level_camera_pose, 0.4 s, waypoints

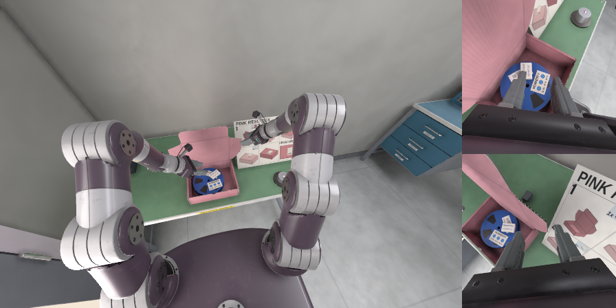R 77 551 556, -57 73 37, 53 -1 85, 52. L -140 613 421, 58 73 37, 53 1 -85, 43. Base. Head -12 50. Camera 820, 0 77 64, 100 0 0
R519638389443573537553499585052 L465653355558573537553501415043 B500500500 E500500

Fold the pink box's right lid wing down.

L460630358549574545567500426009 B499500500 E501500
